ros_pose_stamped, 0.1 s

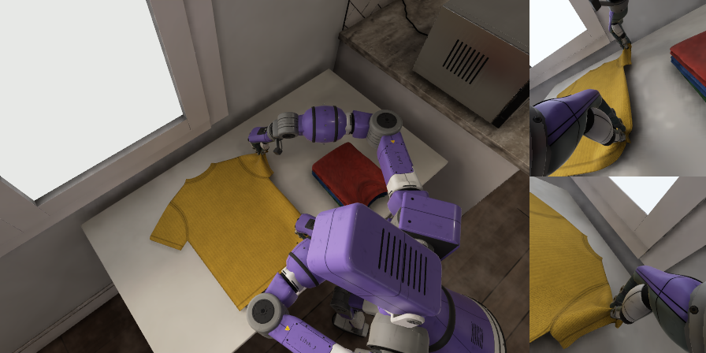R 584 -434 66, -3 -5 -100, 99 -10 -2, 0, tips 15 39 125, 21 49 125, 2 47 125, -12 47 122. L 333 -197 39, -4 -6 -100, -96 29 2, 0, tips 14 -39 125, 22 -51 126, 5 -50 125, -12 -47 122. Base. Camera 340 231 1114, 16 -47 -87, -95 -31 -1
right_pose: {position: {x: 0.5843, y: -0.4337, z: 0.0664}, orientation: {x: 0.742, y: 0.669, z: -0.026, w: 0.008}}
right_gripper: {position: 0.0000}
right_thumb: {thumb_x: 0.0145, thumb_y: 0.0387, thumb_z: 0.1246}
right_index: {index_x: 0.0207, index_y: 0.0494, index_z: 0.1253}
right_middle: {middle_x: 0.0023, middle_y: 0.0471, middle_z: 0.1250}
right_ring: {ring_x: -0.0125, ring_y: 0.0467, ring_z: 0.1220}
left_pose: {position: {x: 0.3331, y: -0.1970, z: 0.0389}, orientation: {x: 0.597, y: -0.802, z: 0.013, w: 0.033}}
left_gripper: {position: 0.0000}
left_thumb: {thumb_x: 0.0145, thumb_y: -0.0391, thumb_z: 0.1252}
left_index: {index_x: 0.0217, index_y: -0.0513, index_z: 0.1260}
left_middle: {middle_x: 0.0049, middle_y: -0.0503, middle_z: 0.1247}
left_ring: {ring_x: -0.0125, ring_y: -0.0468, ring_z: 0.1221}
base: {forward: 0.0000, left: 0.0000, turn_left: 0.000}

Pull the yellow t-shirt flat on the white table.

right_pose: {position: {x: 0.5904, y: -0.4242, z: 0.0821}, orientation: {x: 0.748, y: 0.663, z: -0.033, w: 0.011}}
right_gripper: {position: 0.0002}
right_thumb: {thumb_x: 0.0197, thumb_y: 0.0725, thumb_z: 0.1082}
right_index: {index_x: 0.0190, index_y: 0.0301, index_z: 0.1163}
right_middle: {middle_x: 0.0047, middle_y: 0.0383, middle_z: 0.1200}
right_ring: {ring_x: -0.0125, ring_y: 0.0472, ring_z: 0.1220}
left_pose: {position: {x: 0.3366, y: -0.1934, z: 0.0450}, orientation: {x: 0.586, y: -0.809, z: 0.015, w: 0.043}}
left_thumb: {thumb_x: 0.0194, thumb_y: -0.0753, thumb_z: 0.1066}
left_index: {index_x: 0.0186, index_y: -0.0297, index_z: 0.1154}
left_middle: {middle_x: 0.0049, middle_y: -0.0415, middle_z: 0.1197}
left_ring: {ring_x: -0.0124, ring_y: -0.0476, ring_z: 0.1220}
